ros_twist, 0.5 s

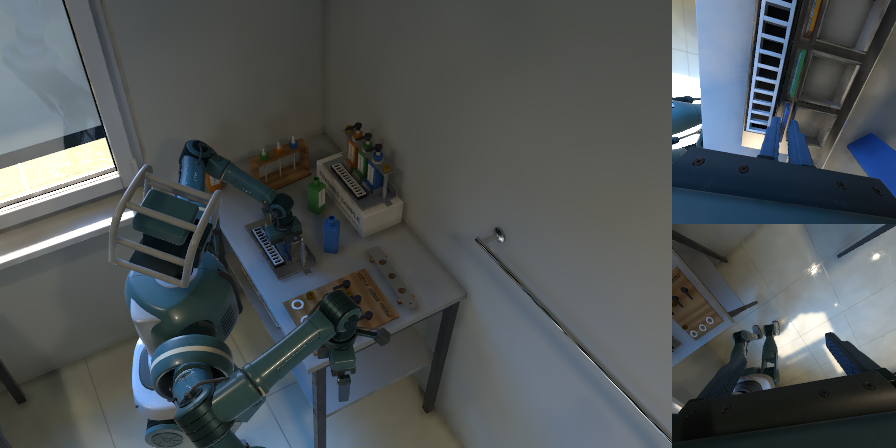R 362 -316 472, 0 0 -100, 0 -100 0, 110. L 310 413 45, 0 0 -100, 94 35 0, 12. Base. Camera 230 -1006 1640, 12 68 -72, 99 -16 1

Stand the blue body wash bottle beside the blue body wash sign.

right_twist: {linear: {x: 0.000, y: 0.000, z: 0.000}, angular: {x: 0.00, y: 0.00, z: 0.00}}
right_gripper: {position: 0.110}
left_twist: {linear: {x: 0.086, y: 0.014, z: 0.190}, angular: {x: 0.00, y: 0.01, z: -0.38}}
left_gripper: {position: 0.052}
cmd_vel: {linear: {x: 0.000, y: 0.000}, angular: {z: 0.000}}
